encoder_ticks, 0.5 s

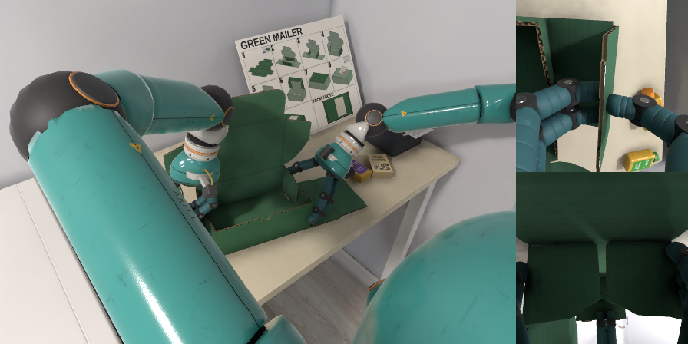R joints 68 83 -56 111 -62 40 36, 490 -167 30, 15 72 -68, -98 21 0, 126, tips 0 -77 144, 12 67 148, -12 76 145. L joints 137 37 -115 86 -72 75 142, 549 86 82, 8 29 -95, 26 92 30, 0, tips 0 11 129, 12 -4 131, -12 -4 131. Torso joints 386. Base. Camera 62 297 617, 60 -49 -64, -62 -78 2
2820,2988,1414,3309,1347,2498,2461,126,0,-77,144,12,67,148,-12,76,145,3611,2471,744,3026,1225,2906,3669,0,0,11,129,12,-4,131,-12,-4,131,386,0,0,2048

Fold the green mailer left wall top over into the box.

2827,2988,1413,3313,1343,2496,2470,117,0,-73,146,12,68,149,-12,69,148,3577,2615,789,3048,1298,2833,3537,8,0,17,129,12,-11,131,-12,-10,131,384,0,0,2048
